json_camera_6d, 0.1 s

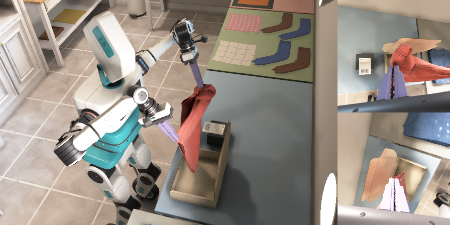R 25 101 1368, 53 64 56, -84 32 44, 2. L 146 -129 1568, 34 89 31, -23 40 -89, 5. Base. Camera 1452, -7 -72 -69
{"right": {"position": [0.025, 0.101, 1.368], "rotation": [-0.103, 0.699, -0.707, -0.842, 0.317, 0.436], "gripper": 0.002}, "left": {"position": [0.146, -0.129, 1.568], "rotation": [0.911, -0.230, -0.343, -0.231, 0.404, -0.885], "gripper": 0.005}, "base": [0.000, 0.000, 0.000]}

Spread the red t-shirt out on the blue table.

{"right": {"position": [0.014, 0.094, 1.354], "rotation": [-0.104, 0.687, -0.719, -0.838, 0.328, 0.436], "gripper": 0.000}, "left": {"position": [0.144, -0.135, 1.567], "rotation": [0.909, -0.248, -0.336, -0.218, 0.405, -0.888], "gripper": 0.000}, "base": [0.000, 0.000, 0.000]}
